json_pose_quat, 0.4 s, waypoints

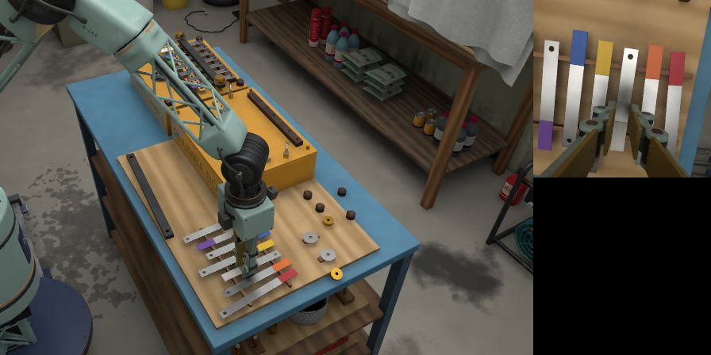R 599 -519 40, 0 0 -100, 0 -100 0, 20. Base. Camera 206 -1215 1072, 39 62 -68, 86 -51 3
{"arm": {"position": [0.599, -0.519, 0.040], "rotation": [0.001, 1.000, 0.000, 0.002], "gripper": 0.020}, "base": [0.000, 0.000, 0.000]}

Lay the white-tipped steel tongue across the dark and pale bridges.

{"arm": {"position": [0.601, -0.515, 0.064], "gripper": 0.010}}
